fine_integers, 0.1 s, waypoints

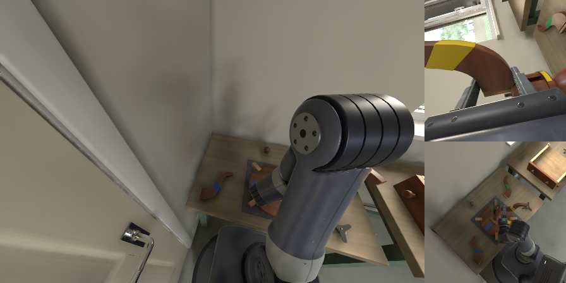R 395 -103 315, 67 -75 -2, -6 -3 -100, 61. Base. Camera 17 174 785, 65 18 -74, 26 -97 0
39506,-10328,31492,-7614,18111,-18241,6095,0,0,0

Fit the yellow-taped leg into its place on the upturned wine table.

39461,-10352,31056,-7513,18100,-18111,5160,-5,-21,1
